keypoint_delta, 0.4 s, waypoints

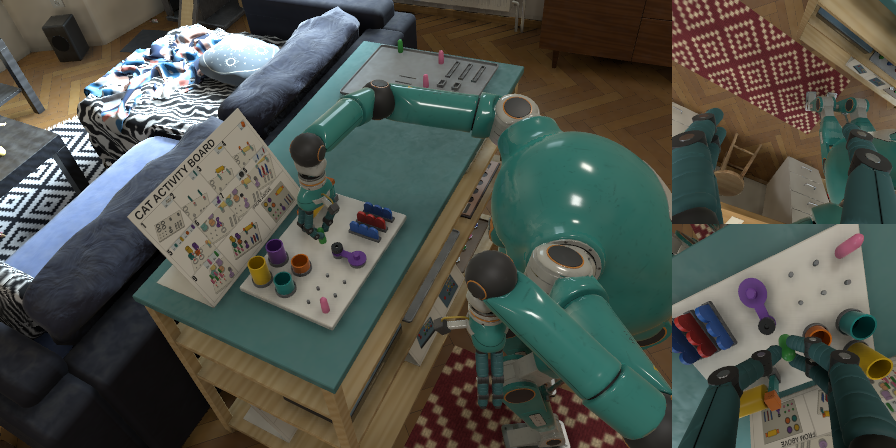R -180 997 937, -4 100 -3, -77 -5 -63, 4, tips 0 -10 144, 12 11 146, -12 12 146. L 122 916 518, 0 100 0, 4 0 100, 126, tips 0 75 145, 12 -74 147, -12 -74 147. Base. Camera 1923, -11 72 69, 99 14 0

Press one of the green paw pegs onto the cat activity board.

R463516387493500494500500500t500519490i500483492m500482492 L500500500500500499500500499 B500500500
